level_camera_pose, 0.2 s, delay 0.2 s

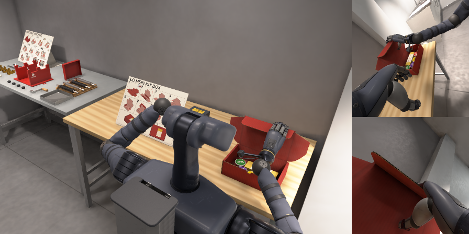R 473 696 1070, 53 31 79, 17 -95 26, 84, tips 15 -2 124, 21 97 125, 4 96 125, -12 96 122, -27 97 106. L 82 711 994, 10 100 1, -99 10 -5, 66, tips 15 -6 124, 21 -87 125, 4 -87 125, -12 -88 122, -28 -90 109. Base. Camera 1696, 1 50 87, 100 -2 0
R618674517553531579517405526084t500500500i500500500m500500500r500500500l500500500 L520678499510600501401510495066t500500500i500500500m500500500r500500500l500500500 B500500500

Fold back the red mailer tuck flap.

R617664515553531579518405525083i500499500l499502499 L521678499510600501401510495066t500499500
